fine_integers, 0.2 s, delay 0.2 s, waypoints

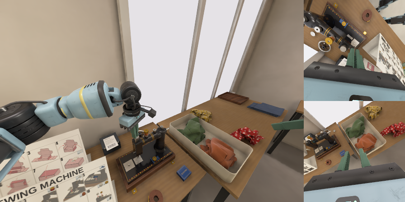R 375 -407 1250, 66 17 -73, 24 -97 -1, 30. L 459 86 1118, 1 -1 -100, -88 48 -1, 3. Base. Camera 115 4 1464, 89 2 -45, 2 -100 0
37455,-40695,125009,-28160,-3422,-11072,2960,45946,8639,111754,15958,-27043,197,332,0,0,0

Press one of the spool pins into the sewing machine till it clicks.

37570,-40902,124898,-28101,-3427,-10997,2960,46044,8508,111779,15955,-27042,144,32,1444,-2704,61
